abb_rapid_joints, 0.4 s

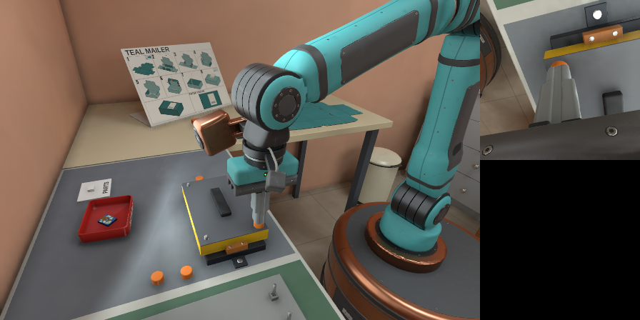R joints -49 9 100 0 71 100, 498 506 65, 0 0 -100, 78 63 0, 0. Base. Camera 415 875 395, 28 -83 -49, -94 -33 2
MoveAbsJ [-49.2,8.6,99.9,0.1,71.4,100.1], vmax, fine, tool0;
g_MoveTo 0.0;
Set_base [0.0,0.0,0.0];

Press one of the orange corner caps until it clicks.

MoveAbsJ [-49.2,9.6,95.5,0.1,75.3,100.2], vmax, fine, tool0;
